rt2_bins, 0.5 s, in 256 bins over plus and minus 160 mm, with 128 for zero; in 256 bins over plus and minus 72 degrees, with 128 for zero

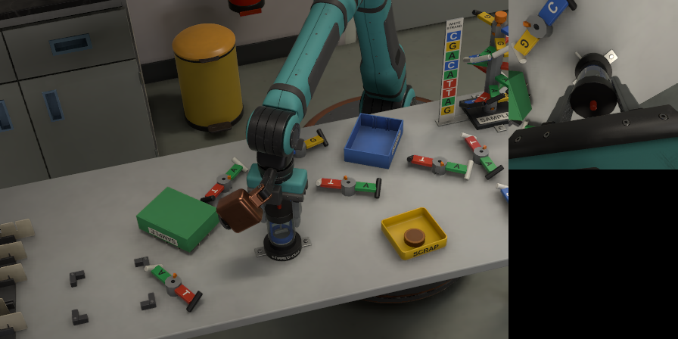R 808 -165 87, 0 0 -100, 8 100 0, 57. Camera 1972 111 1253, -73 -20 -65, -19 98 -9

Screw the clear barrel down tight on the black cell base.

0 128 128 128 128 129 80 145
